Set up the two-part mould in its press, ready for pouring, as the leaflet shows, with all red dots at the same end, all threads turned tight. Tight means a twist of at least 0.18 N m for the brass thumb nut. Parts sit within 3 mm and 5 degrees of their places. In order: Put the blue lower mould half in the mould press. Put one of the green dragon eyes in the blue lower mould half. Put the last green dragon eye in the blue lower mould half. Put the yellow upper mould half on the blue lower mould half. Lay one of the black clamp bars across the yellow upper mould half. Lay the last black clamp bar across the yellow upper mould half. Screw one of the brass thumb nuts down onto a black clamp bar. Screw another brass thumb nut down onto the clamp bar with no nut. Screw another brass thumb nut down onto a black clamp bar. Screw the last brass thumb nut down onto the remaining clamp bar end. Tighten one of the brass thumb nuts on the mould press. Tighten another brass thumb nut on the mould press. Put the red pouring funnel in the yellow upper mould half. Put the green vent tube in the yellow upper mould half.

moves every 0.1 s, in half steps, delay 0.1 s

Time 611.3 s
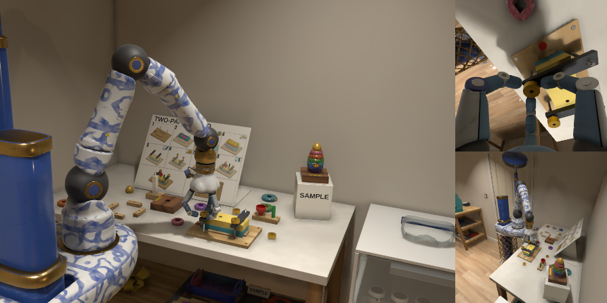C517 R488658601500600500598500518033t500475633i522513632m479512632e440538572

Rt500503500i498499500m502499500
R500500500500504500500t500505500i496498500m504498500
R500500500500508500500t500505500m504498500
R500500500500516500500t500504500i496497500m504498500
R500500500500554500500t500500499i499499499m502499499
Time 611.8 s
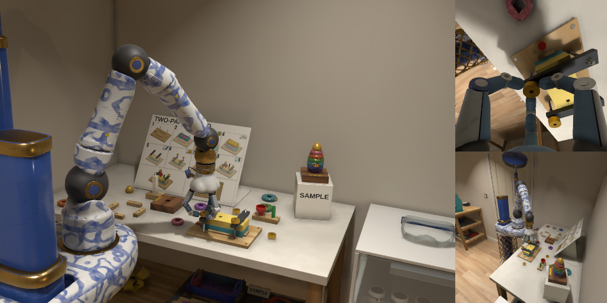C517 R488658601500600500599500514025t500480633i518511632m482510633e440538572

R500500500500594500500t500502498i496497497m505497497
R500500500500614500500t500505496i492496495m508495494
R500498500500616500500t500506496i490495494m509494493
R500498500500616500500t500506496i490496494m509493493
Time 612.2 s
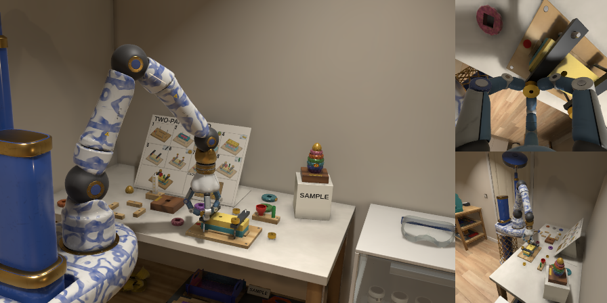C517 R488658601499600500586501449021t500481631i517509631m484510631e438538575

R500498500500616500500t500506497e496500507
R500498500500618500500i491496495
R498498500500618500500m509494494
R498498500498616499500i492497496m508494495
